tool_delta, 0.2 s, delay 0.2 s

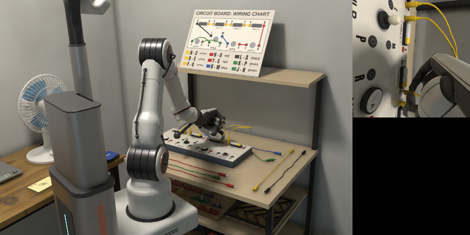R 194 708 1661, 76 64 -5, 7 0 100, 0, tips 24 53 155, 26 79 157, 9 64 90, -14 61 80, -32 60 73. Camera 1519, -2 34 94, 100 5 0

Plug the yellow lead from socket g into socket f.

R504499500500500500500t502508496i501494497m500500500r500500500l501500499
